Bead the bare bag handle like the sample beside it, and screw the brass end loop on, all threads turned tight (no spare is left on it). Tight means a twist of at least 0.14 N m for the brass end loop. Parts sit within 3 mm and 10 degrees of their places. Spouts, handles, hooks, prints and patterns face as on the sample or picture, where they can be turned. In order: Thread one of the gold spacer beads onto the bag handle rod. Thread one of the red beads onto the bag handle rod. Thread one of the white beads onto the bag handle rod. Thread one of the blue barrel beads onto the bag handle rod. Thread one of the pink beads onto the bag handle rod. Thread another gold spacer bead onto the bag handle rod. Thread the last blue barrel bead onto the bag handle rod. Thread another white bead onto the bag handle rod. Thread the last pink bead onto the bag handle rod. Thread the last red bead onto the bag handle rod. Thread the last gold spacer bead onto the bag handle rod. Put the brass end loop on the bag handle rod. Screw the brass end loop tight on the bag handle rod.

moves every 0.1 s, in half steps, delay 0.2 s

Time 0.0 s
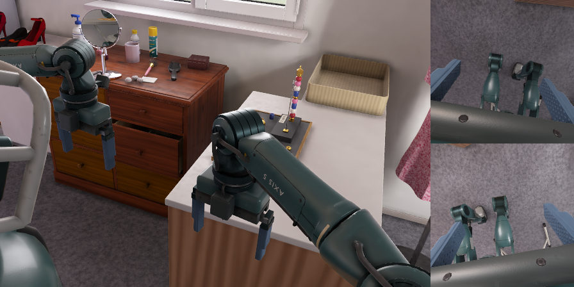C531 R513622375500600501587500450110e550580310 L440617425499600500587500451110e367574428

hold
R500496500 L500496500
R500484500e500484500 L500484500e500484500
R500468500e500466500 L500466500e500466500
R500454500e500454500 L500454500e500454500
R500446500e498452502 L500446500e502452498
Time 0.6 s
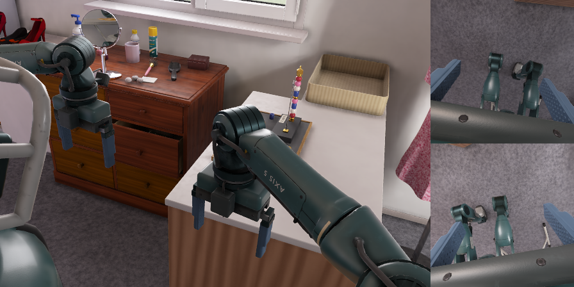C531 R513619375500600501587500450110e550576310 L440613425499600500587500451110e367571428

R500446500e498454502 L500448500e502454498
R500456500e500458500 L500456500e500458500
R500460500e500458500 L500460500e500458500
R500462500e500460500 L500460500e500460500
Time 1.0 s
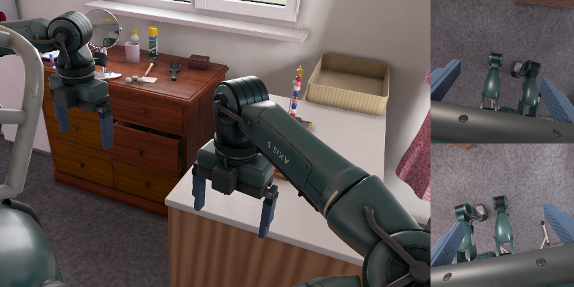C531 R513609375500600501587500450110e550569310 L440604425499600500587500451110e367563428

R500460500e500460500 L500460500e500460500
R500462500e500460500 L500462500e500460502
R500470500e502462500 L500472500e498462502
R500486500e502476498 L500486500e498476502
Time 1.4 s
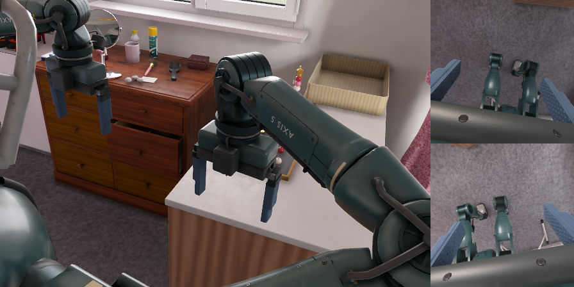C531 R513599375500600501587500450110e550558310 L440594425499600500587500451110e367552428

hold
R500500500
hold
hold
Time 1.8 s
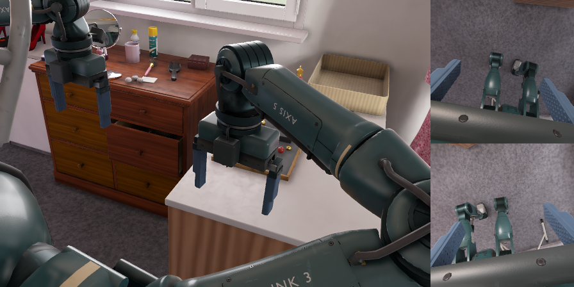C531 R513598375500600501587500450110e550555310 L440593425499600500587500451110e367549428

hold
hold
B500502498
B500504496
B500505495
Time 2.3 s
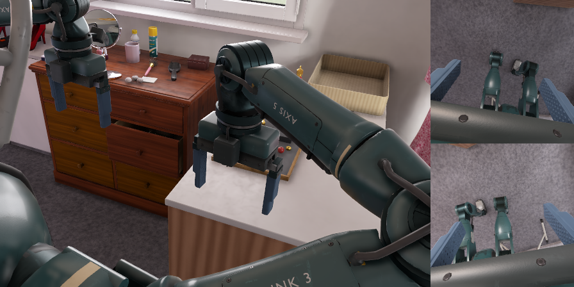C531 R513598375500600501587500450110e550555310 L440592425499600500587500451110e367549428

B501507494
B501508492
B501510490
B501511488
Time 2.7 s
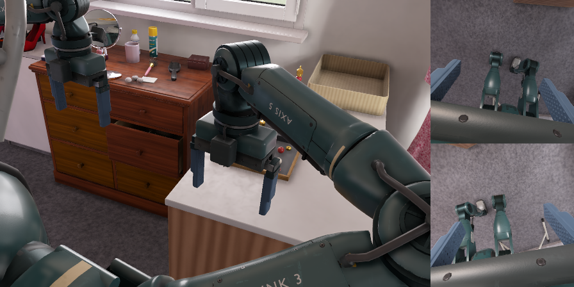C531 R511597375500600501586500448110e547555309 L440592427499600500586500449110e366549431

B501513487
B501515485
B501517484
B501518482
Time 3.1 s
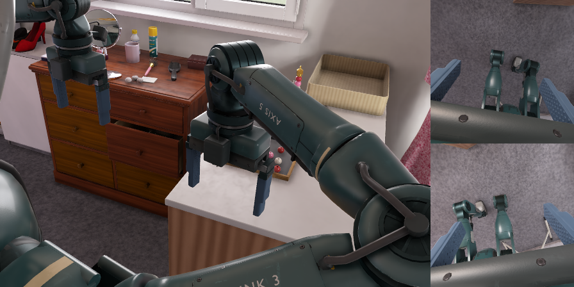C531 R509598375500600501584500446110e544555308 L440592429499600500584500446110e366549434

B502519481
B502520480
B502521478
B502523477
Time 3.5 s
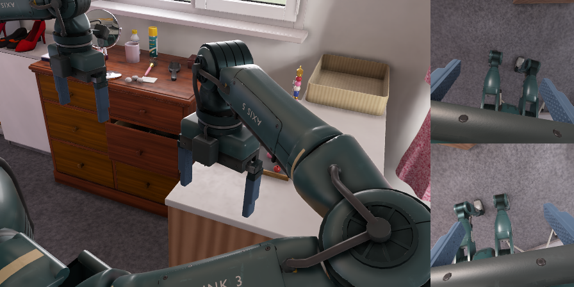C531 R505597375500600501580500441110e535555306 L439592433499600500581500441110e366549444

B502525475
B502526474
B503527473
B503528472
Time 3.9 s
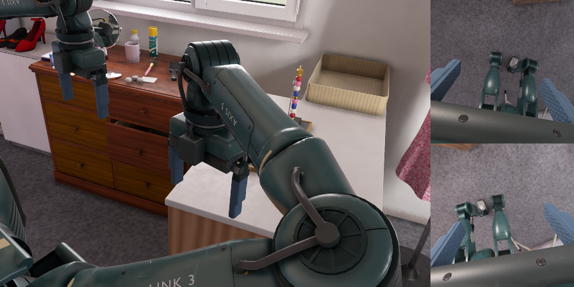C531 R500597375500600501576500435110e525555304 L438592437499600500576500435110e367549453

B503530470
B503531469
B503532468
B503532467
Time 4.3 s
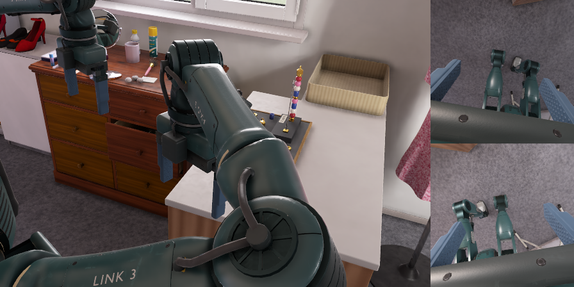C531 R495597375500600501570500429110e513555303 L438592443499600500570500429110e368549465

B503533466
B504535466
B504536465
B504537463
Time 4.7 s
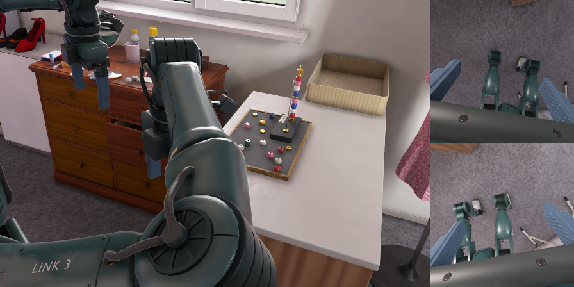C531 R488597376500600501563500422110e499555302 L439592449499600500563500422110e371549479

B504537462
B504538462
B504538461
B504539461
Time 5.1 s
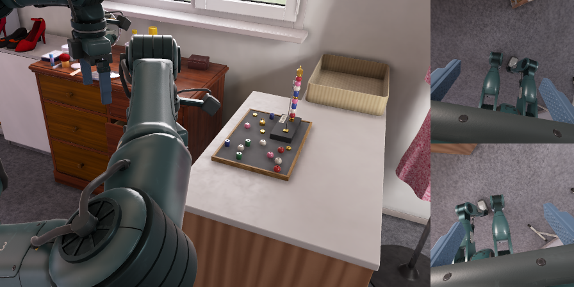C531 R482597378501600501555500416110e488555303 L440592456499600500555500417110e375549490

B504540460
B504541460
B504541459
B504541458
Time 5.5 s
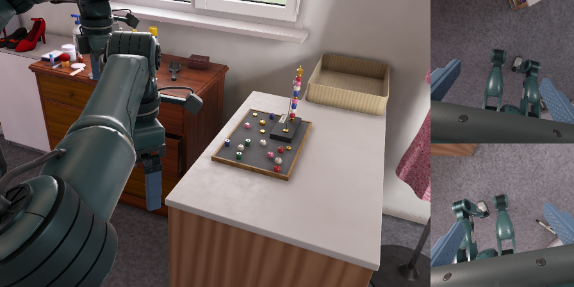C531 R474597382501600501543500410110e468555307 L443592464499600500544500410110e383549508

B505541458
B505542458
B505542458
B504542458
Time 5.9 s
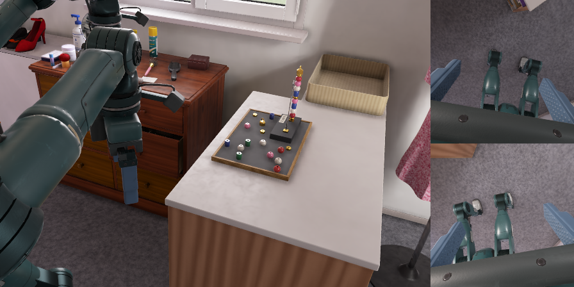C531 R467597386501600501532500405110e452555312 L446592471499600500532500405110e393549522

B504542458
B504542457
B505543457
B505543458
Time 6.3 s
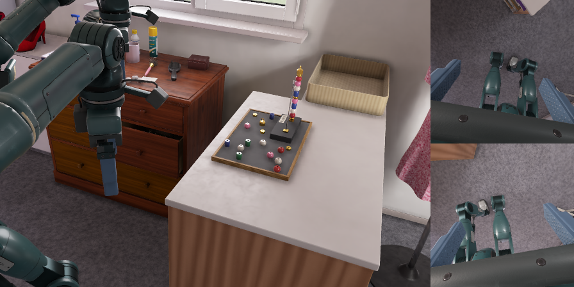C531 R461597390501600501521500402110e440555318 L450592478499600500522500402110e400549532

B505542458
B504541458
B504541458
B504541459
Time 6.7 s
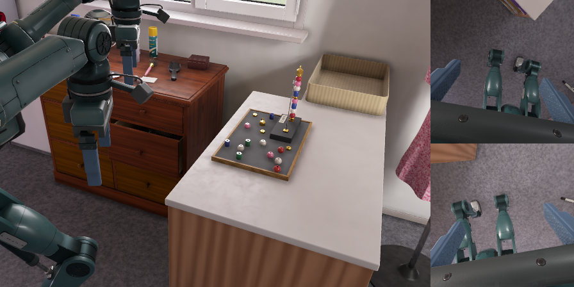C531 R455597396501600500509500400110e425555327 L455592484499600500510500400110e413549545

B505541459
B504541459
B504540460
B504539461
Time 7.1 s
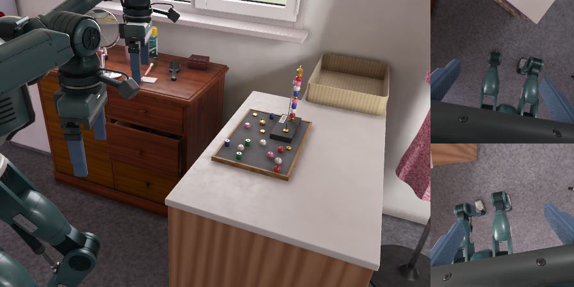C531 R450597402501600500497500400110e412555338 L460592490499600500497500400110e426549555

B504538461
B504538462
B504538463
B504537464
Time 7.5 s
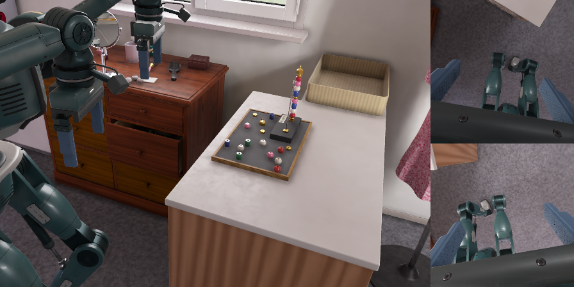C531 R446597409501600500485500401110e400555349 L466592494499600500486500401110e440549563

B504535464
B503534465
B503534466
B503533467
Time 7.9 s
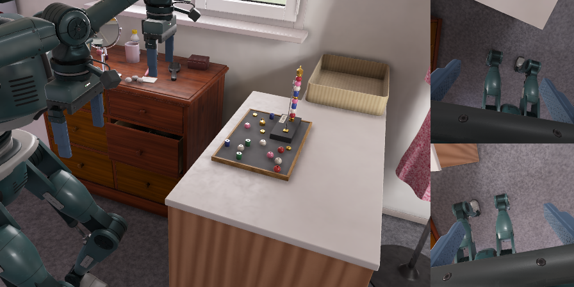C531 R443597416501600500473500404110e389555364 L473592499499600501474500403110e457549571

B503532468
B503530469
B503529471
B503528472
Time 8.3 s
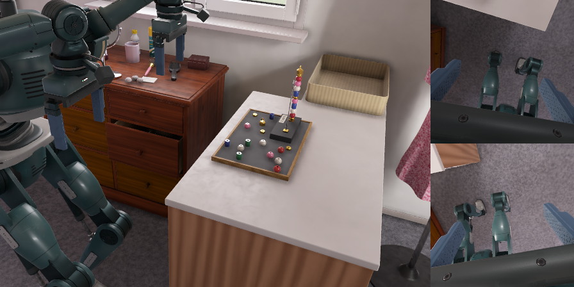C531 R440597422501600500464500407110e382555375 L479592501500600501465500406110e470549575

B503527473
B502526474
B502525475
B502523477
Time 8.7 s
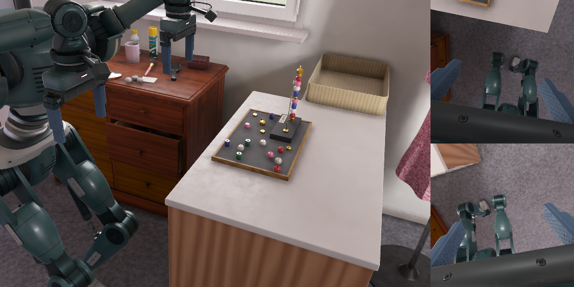C531 R439597427501600500458500409110e378555383 L483592503500600501458500409110e478549576

B502522478
B502520480
B502519481
B501517483
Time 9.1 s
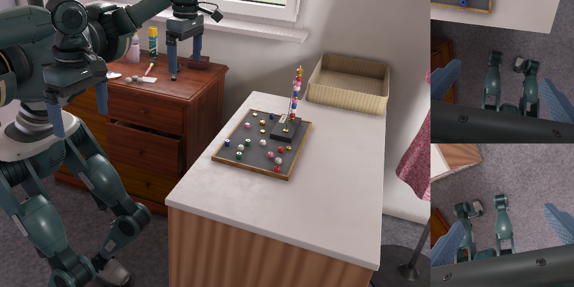C531 R438597431501600500451500413110e374555394 L488592504500600501452500412110e489549578

B501516484
B501515485
B501513487
B501511489
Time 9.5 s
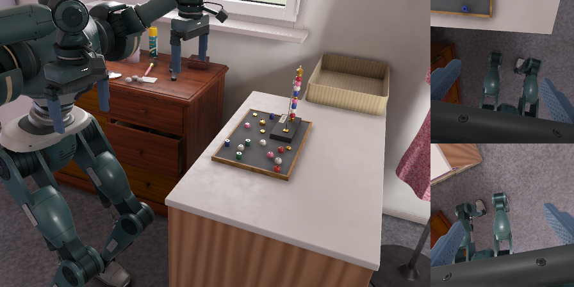C531 R438597435501600500447500415110e372555400 L491592505500600501447500415110e496549579

B501510490
B501509491
B500507493
B500505495
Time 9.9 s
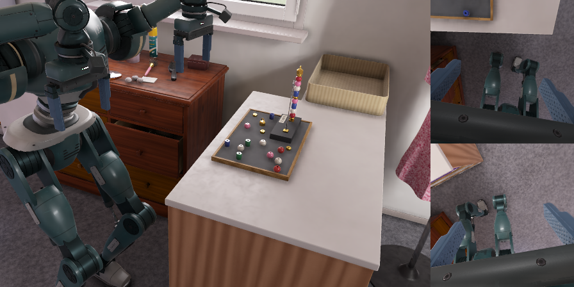C531 R438597436501600500445500417110e371555403 L493592506500600501445500416110e499549579

hold
B500502498
hold
hold
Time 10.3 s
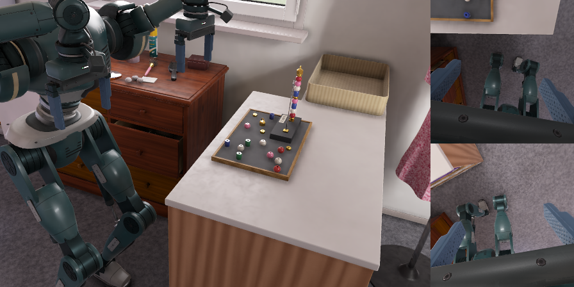C531 R438597437501600500444500417110e370555405 L493592506500600501444500417110e502549579

hold
hold
L511512508499496496460
L523528518497492491460
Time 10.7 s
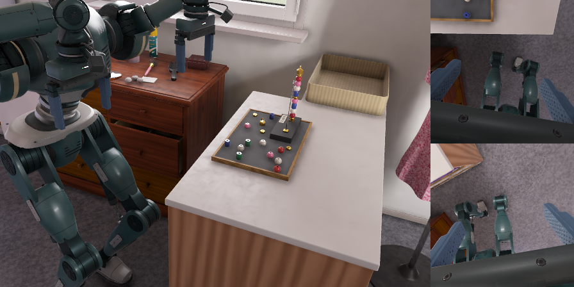C531 R438597438501600500443500418110e370555406 L493592506500600501444500417110e502549579

L542548531498484488460
L556560541497480481460
L563570547495478479460
L565572549496476477460e499534555
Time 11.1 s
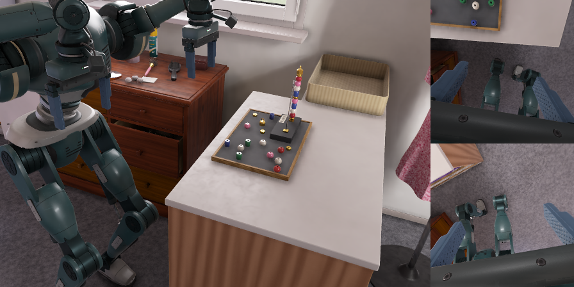C531 R438597438501600500443500418110e370555406 L501601512509600499453504412082e503554587

L567574549496474477460e498534552
L567572549496476477465e496538550
L567574551496476477500
L567574551496476477500
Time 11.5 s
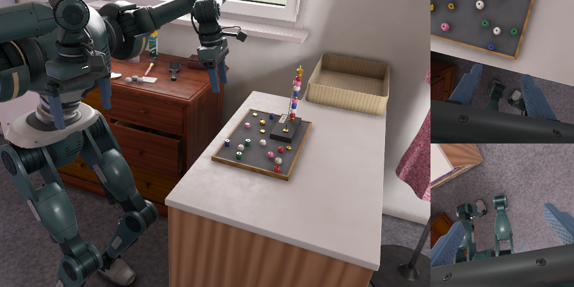C531 R438597438501600500443500418110e370555406 L515617522525597499470507405046e503562598

L565572551496476477500
L565572551496476477500
L567572551496476477500
L566572553496476477500
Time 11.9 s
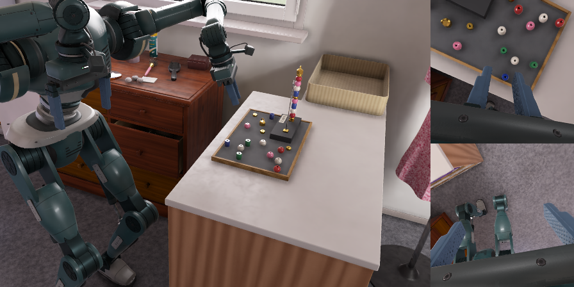C531 R438597438501600500443500418110e370555406 L529633533541591501488507401029e502571606

L566570553496476477500
L565570551496476477500
L561568548496476477500
L555562545495478479500
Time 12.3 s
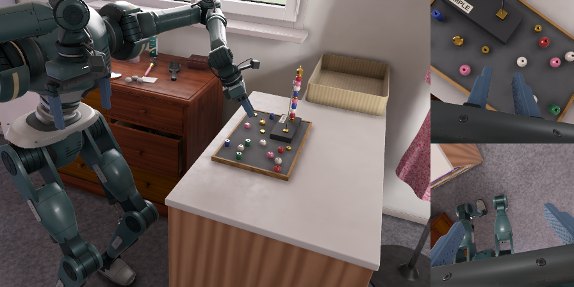C531 R438597438501600500443500418110e370555406 L541646543553585506504505400029e501578610

L543546535496484485500
L529530523498490489500
L515514510
hold
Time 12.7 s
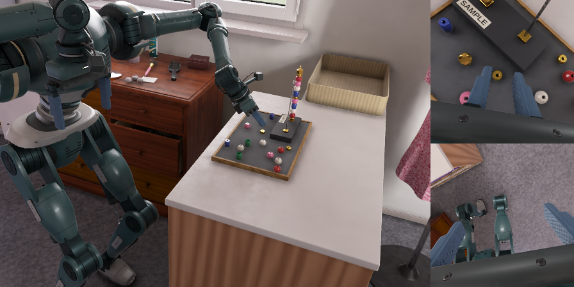C531 R438597438501600500443500418110e370555406 L552658551562578512518501402029e501583611

hold
hold
L502508500
L504518501
L506528501
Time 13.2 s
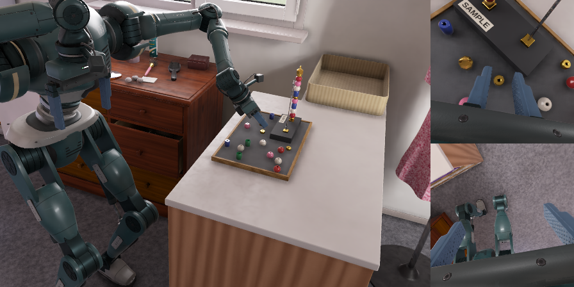C531 R438597438501600500443500418110e370555406 L553659552563577512519500402029e501584611

L506532501
L504528501
L502520500
L500510500
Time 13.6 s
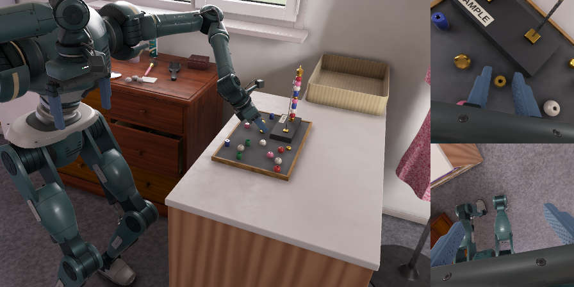C531 R438597438501600500443500418110e370555406 L554665552563577512519500402029e502586608

L500504500
hold
L500500500500500500470
hold
hold
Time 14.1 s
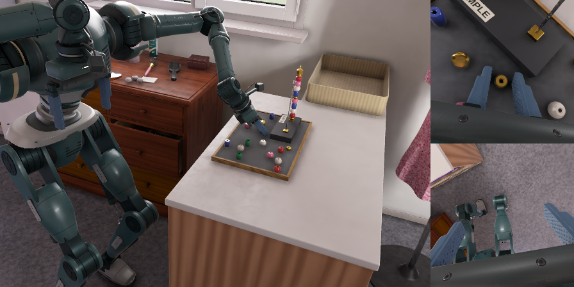C531 R438597438501600500443500418110e370555406 L554667552563577512519500402029e503586608

hold
hold
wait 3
L500482500
L500458500
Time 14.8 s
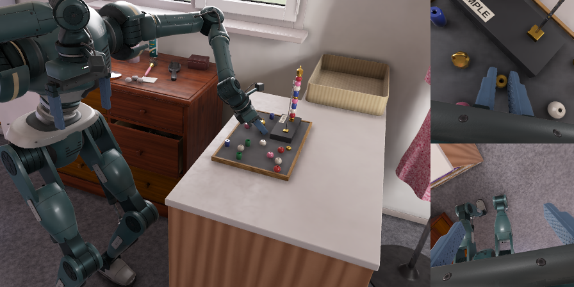C531 R438597438501600500443500418110e370555406 L554667552563577512519500402017e503586608

L502430500
L504410499
L513396496
L521392495
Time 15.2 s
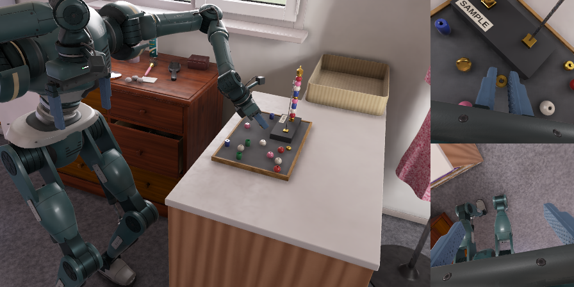C531 R438597438501600500443500418110e370555406 L554656552563577512519500402017e500583612

L527392494
L529394495e499468496
L532394493
L532396491
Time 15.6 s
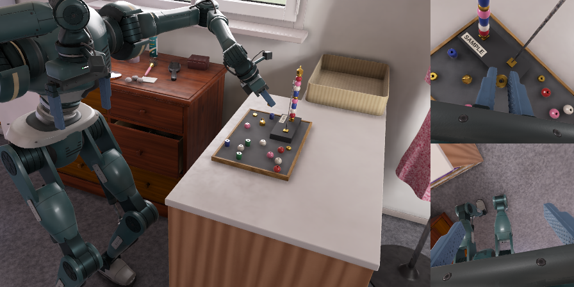C531 R438597438501600500443500418110e370555406 L559634551563577512519500402017e499578613

L538412490
L546432489
L546462489
L540486490
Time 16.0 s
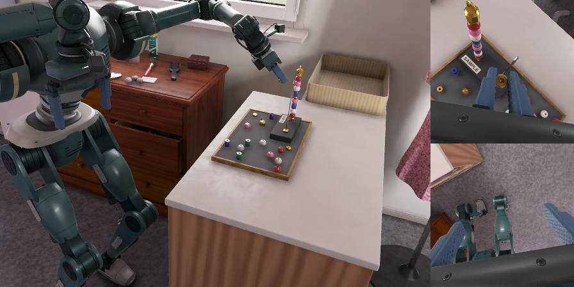C531 R438597438501600500443500418110e370555406 L565615549563577513519500402017e500573611

L523500494
hold
L500500500
hold
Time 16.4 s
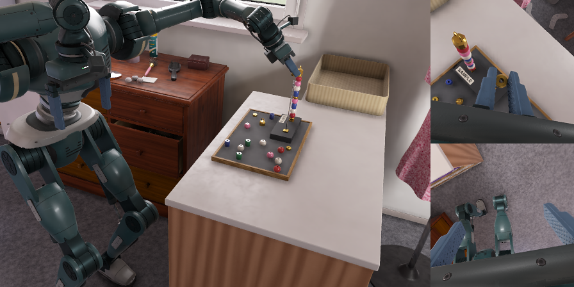C531 R438597438501600500443500418110e370555406 L574610547563577513520500402017e502571606

hold
L502508500
L502518500
L502522500
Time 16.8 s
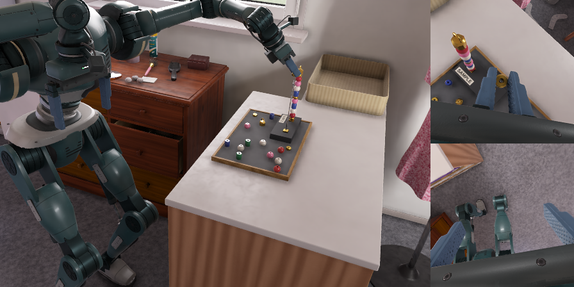C531 R438597438501600500443500418110e370555406 L574611547563576513519500402017e502571606

L502518500
L502516500
L500522500
L500544500
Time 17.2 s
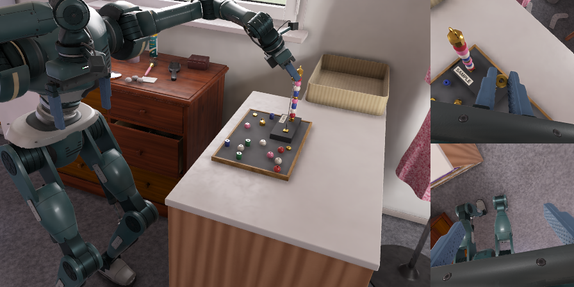C531 R438597438501600500443500418110e370555406 L574615547563576513519500402017e502572606

L500566500e502510500
L502586500
L502596498
L502602500
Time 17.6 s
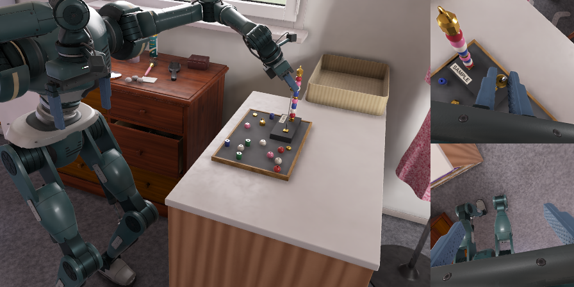C531 R438597438501600500443500418110e370555406 L574628548563576513519500402017e503575605

L500600500
L500596498
L500590498
L500570500
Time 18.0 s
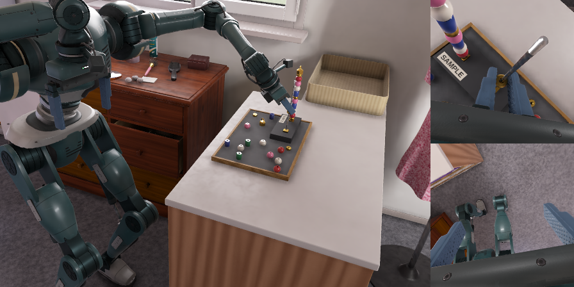C531 R438597438501600500443500418110e370555406 L574649547563577513519500402017e505581602

L500546500500500500512
L502522500
L502508500
hold
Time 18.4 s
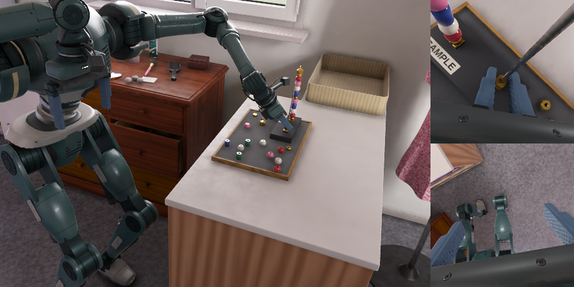C531 R438597438501600500443500418110e370555406 L574660548563576513519500402027e507585600

L498500500
hold
hold
L484496497
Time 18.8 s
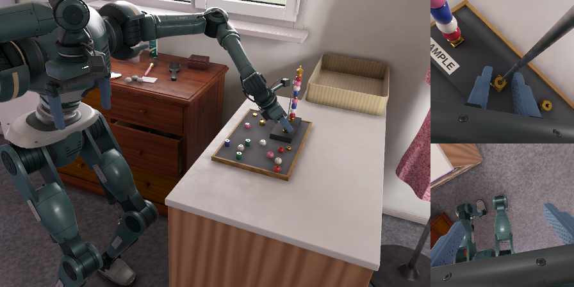C531 R438597438501600500443500418110e370555406 L574660548563577513519500402029e507585600

L467492493
L455490481e497490506
L454492468500500500504e504488490
L469494442500500500500
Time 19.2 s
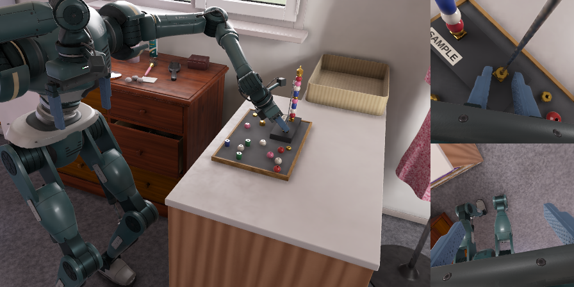C531 R438597438501600500443500418110e370555406 L569659546563577513519500402029e506585601

L486498423
L496500410
L498502415
L501500433
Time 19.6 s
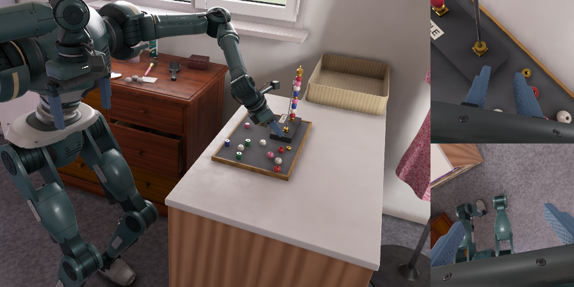C531 R438597438501600500443500418110e370555406 L564658531563577513519500402033e510584589

L501500458
L499500480
hold
L500500500
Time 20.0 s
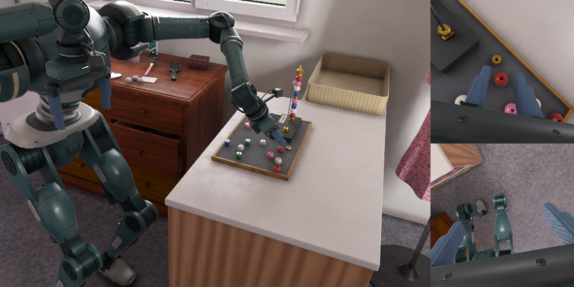C531 R438597438501600500443500418110e370555406 L564658521563576513520500402033e512584580

hold
L502502500
L506510501
L510520502
L510528504
L508532503
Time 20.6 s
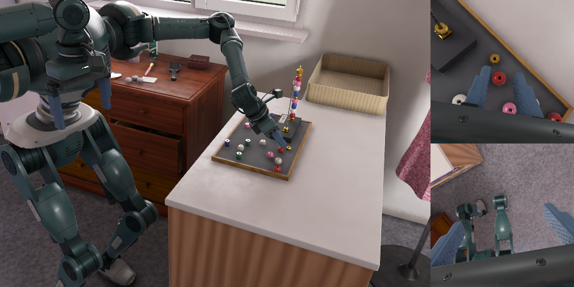C531 R438597438501600500443500418110e370555406 L564659521563576513519500402033e512585580

L506530501
L502524498
hold
hold
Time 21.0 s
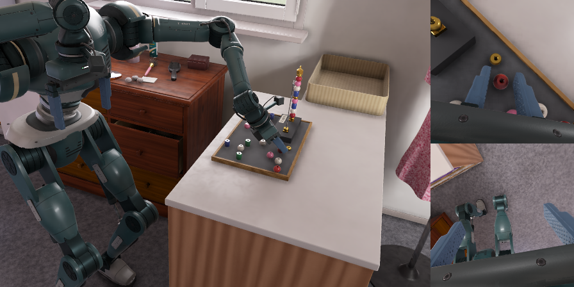C531 R438597438501600500443500418110e370555406 L566665521563576513519500402033e512588578

L500500500
L500500500500500500467
hold
hold
